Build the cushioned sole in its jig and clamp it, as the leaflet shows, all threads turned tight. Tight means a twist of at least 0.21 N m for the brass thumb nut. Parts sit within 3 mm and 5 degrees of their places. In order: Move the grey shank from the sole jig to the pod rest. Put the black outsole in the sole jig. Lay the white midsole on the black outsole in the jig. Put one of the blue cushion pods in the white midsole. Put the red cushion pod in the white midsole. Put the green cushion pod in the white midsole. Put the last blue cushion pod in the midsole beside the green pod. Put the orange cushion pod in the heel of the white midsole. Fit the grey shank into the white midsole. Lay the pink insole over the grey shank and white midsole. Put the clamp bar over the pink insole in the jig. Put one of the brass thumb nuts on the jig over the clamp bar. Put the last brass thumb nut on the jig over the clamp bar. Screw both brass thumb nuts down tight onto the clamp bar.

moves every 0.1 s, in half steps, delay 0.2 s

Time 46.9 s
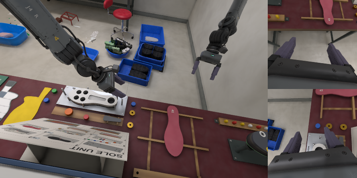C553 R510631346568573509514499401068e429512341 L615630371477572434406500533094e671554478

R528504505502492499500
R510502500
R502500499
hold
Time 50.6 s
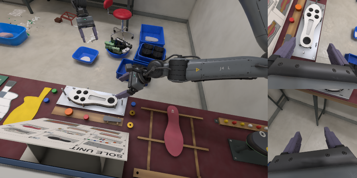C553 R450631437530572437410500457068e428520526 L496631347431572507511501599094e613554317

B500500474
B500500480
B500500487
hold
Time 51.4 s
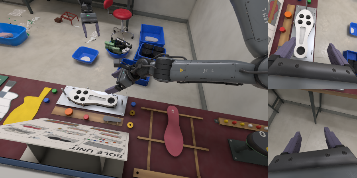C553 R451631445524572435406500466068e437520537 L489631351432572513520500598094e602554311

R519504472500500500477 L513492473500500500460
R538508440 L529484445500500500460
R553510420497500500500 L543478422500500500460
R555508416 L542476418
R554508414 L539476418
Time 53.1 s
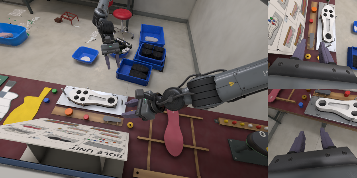C553 R495639377525569432406500466045e473590502 L508623313432572514520500598040e617529309

R553508415e468510407
R555510416497500500500e470506401
R557510415e475500397
R555510416499500498500e485496393
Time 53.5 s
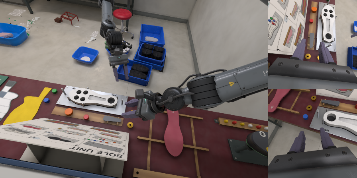C553 R506641360525568431406500466045e467593481 L508623313432572514520500598040e617529309

R552510418499500498500e506496402
R540520439e514496426
R528526463e506492447
R512520482e501494470
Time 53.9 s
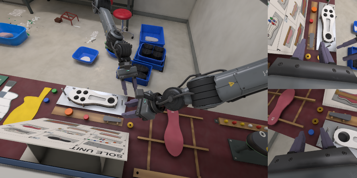C553 R518643342526567430406500466045e467592460 L508623312432572514520500598040e617529309

R504510492
hold
R503500500
hold
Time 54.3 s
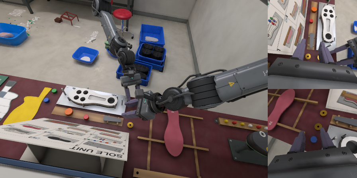C553 R521647338525567431406500466045e468591456 L508623313432572514520500598040e617529309

hold
R500526500497500500500
R503550500
R504550502e506498488
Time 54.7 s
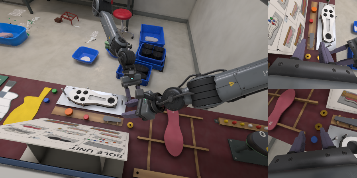C553 R521649338526567430406500466045e468591456 L508623313432572514520500598040e617529309

R503536500e494494482
R497520500e493494487
Re498498497
hold
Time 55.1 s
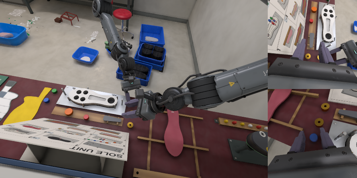C553 R521658338526566430406500466045e468591453 L508623312432572514520500598040e617529309

R500500500500500500460
R500500500500500500460
R500500500500500500460
hold
R500500500500500500467
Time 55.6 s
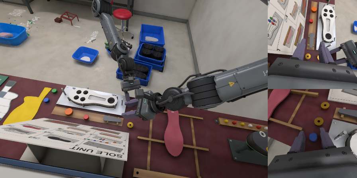C553 R521658338526566430406500466033e468591453 L508623313432572514520500598040e617529309

hold
hold
hold
R496468505500502500500
R491438514500508500500
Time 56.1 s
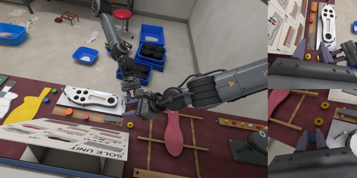C553 R521658338526566430406500466024e468591453 L508623313432572514520500598040e617529309

R471444535500518500500
R452464549500526500500
R425480539500530500500
R404490514500530500500
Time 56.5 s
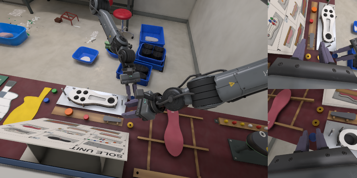C553 R514646347515566427402500480024e463591463 L508623313432572514520500598040e617529309

R395492494500528500500e482494523
R395492487500526500500e483494514
R398494485500522500500e482492506
R396494481500522500500e483492500
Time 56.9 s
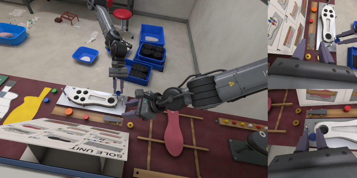C553 R493644346501567425400500499024e458589469 L508623313432572514520500598040e617529309

R394494480501522502500
R398494482501520502500
R400492481500520500500
R403496481500520500500
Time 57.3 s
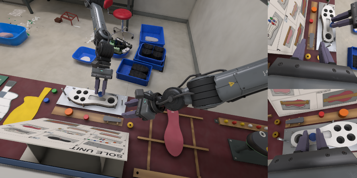C553 R468643341488567427401500517024e454587468 L508623313432572514520500598040e617529309

R425506485500516500500
R449516490500512500500
R474516494
R490508500
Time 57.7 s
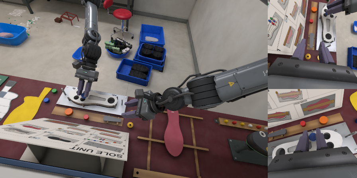C553 R453644339480567428404500527024e452586465 L508623313432572514520500598040e617529309

R497502500
R500500500
hold
hold
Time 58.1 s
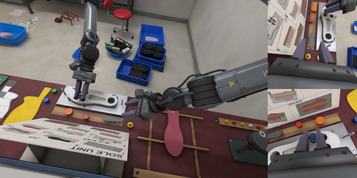C553 R452645338480567428404500527024e452586464 L508623313432572514520500598040e617529309

R504512502
R506524501
R506524501
R503516500
R499512498
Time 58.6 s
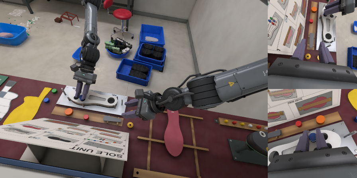C553 R453649338480567428404500527024e453586464 L508623313432572514520500598040e617529309

R499510498
hold
hold
R500500500500500500511
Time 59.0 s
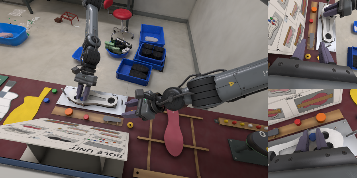C553 R453651338480567428404500527024e454586463 L508623313432572514520500598040e617529309

hold
hold
hold
hold
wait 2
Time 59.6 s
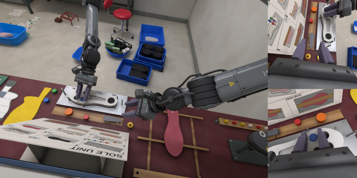C553 R453651338480567428404500527035e454586463 L508623313432572514520500598040e617529309

hold
R503476493e501500502
R506454481500496500500e497498495
R516456457500488500500
R525472433500482500510
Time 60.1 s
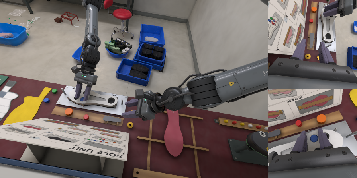C553 R454646336481567428403500526035e453586463 L508623313432572514520500598040e617529309

R530486419500480500500
R531498423500480500500
R523512446500484500500
R512522469500490500500
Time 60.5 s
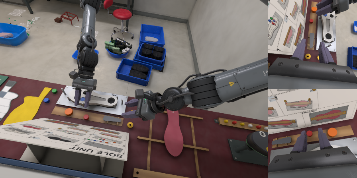C553 R460643319492567426401500511040e454583448 L508623312432572514520500598040e617529309

R505518487
R503508493500498500500
hold
hold
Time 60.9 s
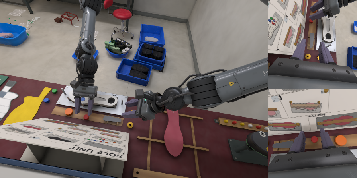C553 R461646316494567426400500507045e456582442 L508623313432572514520500598040e617529309

hold
R501528502
R501552502
R503552500
R500536500
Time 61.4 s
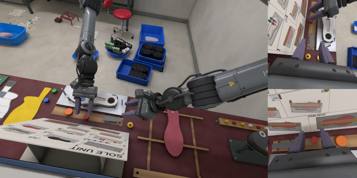C553 R462650316495567426400500507045e458582441 L508623313432572514520500598040e617529309

R500520500
hold
hold
R500498500500500500460
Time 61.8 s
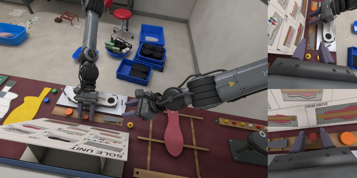C553 R462657316495567426400500507045e460582439 L508623313432572514520500598040e617529309

R498498501500500500460
R498500501500500500460
hold
R502500499500500500463
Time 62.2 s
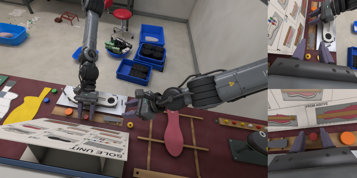C553 R462657316495567426400500507029e460582439 L508623313432572514520500598040e617529309

hold
hold
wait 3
R497472507e492506520
R494446516500502500500
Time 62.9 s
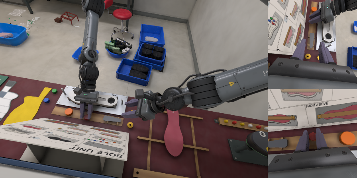C553 R462657316495567426400500507024e460582439 L508623313432572514520500598040e617529309

R489446543500508500500
R484456563500512500500
R481470580499514498500
R480484586499516498500
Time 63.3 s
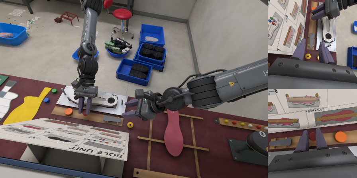C553 R460647322492567426401500511024e455584452 L508623312432572514520500598040e617529309

R479490587500516500500
R481494583500516500500
R484506563500512500500
R492518540500508500500e507504534
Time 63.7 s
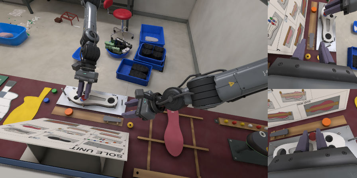C553 R456643341483567427403500523024e451585470 L508623313432572514520500598040e617529309

R496516518
R497508507
hold
hold
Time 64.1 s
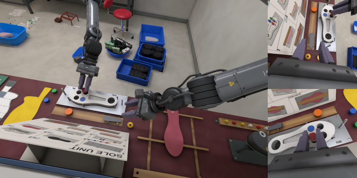C553 R454645349480567428404501528024e451586475 L508623313432572514520500598040e617529309

hold
R504514499501500502500
R506526501
R506526501
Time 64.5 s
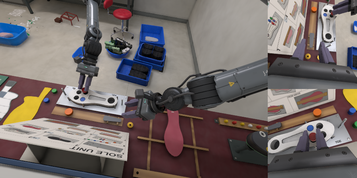C553 R454646349480567428404500528024e452586475 L508623313432572514520500598040e617529309

R500520500
R500510500
hold
hold
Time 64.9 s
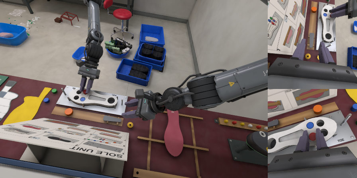C553 R454651349479567429404500528024e453587474 L508623313432572514520500598040e617529309

hold
R499500498500500500511
hold
hold
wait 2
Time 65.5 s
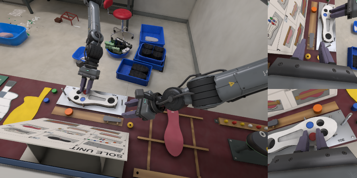C553 R454651349479567429404500528024e453587474 L508623313432572514520500598040e617529309

hold
hold
hold
R489472505500502500500
R474450511500506500500
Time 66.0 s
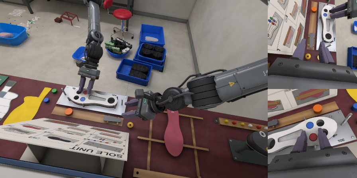C553 R454650349479567429404500528035e453587474 L508623313432572514520500598040e617529309

R445458522500512500500
R422480532500518500511
R409494538500520500500
R408500536500520500500e490492527
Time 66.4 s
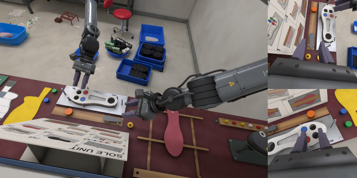C553 R441643355472567431407500538035e448584479 L508623313432572514520500598040e617529309

R406502530500522500500
R406504520500524500500
R409502494498526501500
R420504471500526500500
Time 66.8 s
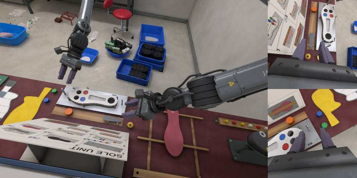C553 R423643360462567436414500551046e446582483 L508623313432572514520500598040e617529309

R449512463500520500500
R473520470500512500500
R490518483
R497510492500502500500
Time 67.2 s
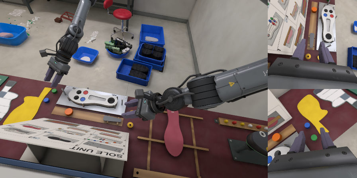C553 R410646353453567443423500564046e447583472 L508623312432572514520500598040e617529309

hold
hold
hold
R501526502
R503550500
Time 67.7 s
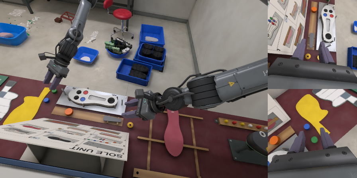C553 R410647353453567443423500564046e447583470 L508623313432572514520500598040e617529309

R504550499
R501536502
R498520501
hold
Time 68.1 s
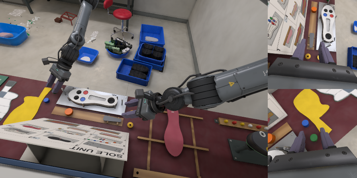C553 R410656353453567443423500564046e450584467 L508623313432572514520500598040e617529309

hold
R500498500500500500460
R501500502500500500460
R501500502500500500460
R500500500
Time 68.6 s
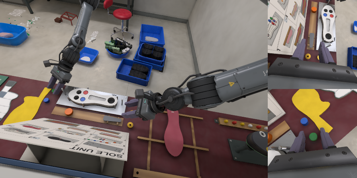C553 R410658353453567443423500564046e450585466 L508623313432572514520500598040e617529309

R499500498500500500461
hold
R500500500
hold
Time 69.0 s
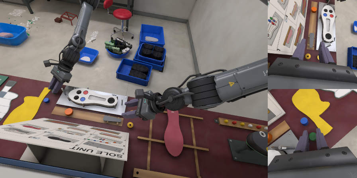C553 R410658353453567443423500564024e450585466 L508623313432572514520500598040e617529309

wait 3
R503468500
R507438503
R518424512e491494539
R537426518e496498542
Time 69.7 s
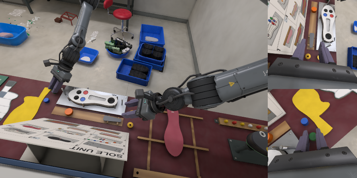C553 R411653353453567443423500564024e448584469 L508623313432572514520500598040e617529309

R563454519e502502533
R580482512e512508516
R584498484
R581500454
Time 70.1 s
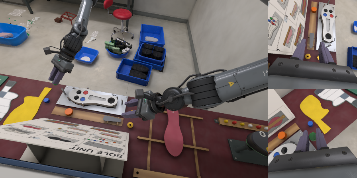C553 R421640357453567443423500564024e449584477 L508623313432572514520500598040e617529309

R572500436
R564506435
R545520453
R526530471
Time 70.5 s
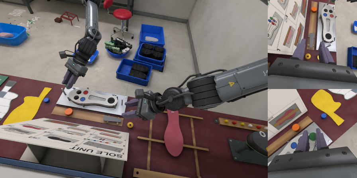C553 R438640347453567443423500564024e454586463 L508623312432572514520500598040e617529309

R511524487
R504510495
hold
hold
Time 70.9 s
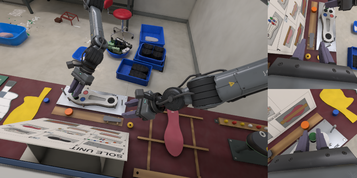C553 R443645341452567443423500564024e457587458 L508623313432572514520500598040e617529309

R503512500
R507522500
R507522500
R502516499
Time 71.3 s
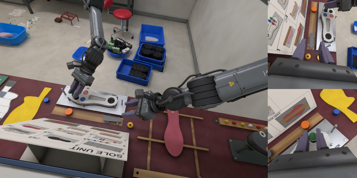C553 R444648341453567443423500564024e458587458 L508623313432572514520500598040e617529309

R497514500
R500514500
hold
hold
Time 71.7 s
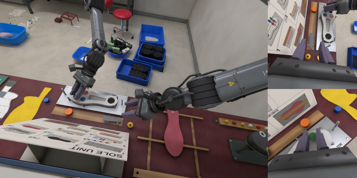C553 R444651341453567443423500564024e458588457 L508623313432572514520500598040e617529309

hold
R498500501 L500500500
R498500501500500500511
hold
R500500500
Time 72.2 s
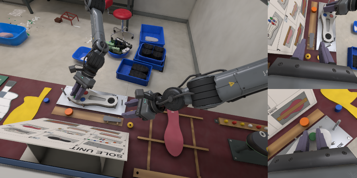C553 R444651341453567443423500564024e458588457 L508623313432572514520500598040e617529309

hold
hold
hold
hold
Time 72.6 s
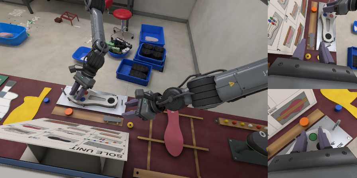C553 R444651341453567443423500564035e458588457 L508623313432572514520500598040e617529309

hold
R494470499500498500500e494500509
R486442498500496500500
R463438497500488500500
R438448496500482500510
R422468494500476500500
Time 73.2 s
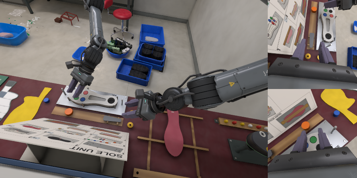C553 R440641340455567441420500560035e455586460 L508623312432572514520500598040e617529309

R415488492500472500500
R414498493500472500500
R412502494500472500500
R417514493500472500500e467474482
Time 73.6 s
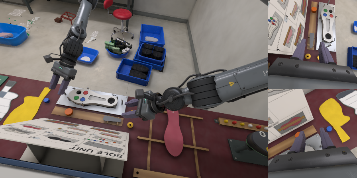C553 R422637339467567433410500544045e446582464 L508623313432572514520500598040e617529309

R428530495500476500500
R458542496499484498500
R480542500
R496530501500498500500
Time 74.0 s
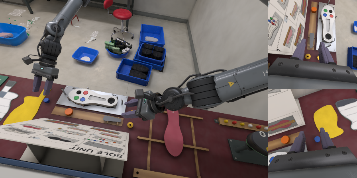C553 R407643338479566428404500528045e441577459 L508623313432572514520500598040e617529309

R500514500
hold
hold
R500500500
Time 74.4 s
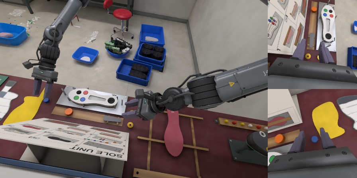C553 R406647338480566428404500527045e442577457 L508623313432572514520500598040e617529309

hold
R499504498
R499526498
R499548498503500500500
R500548497
R500536500
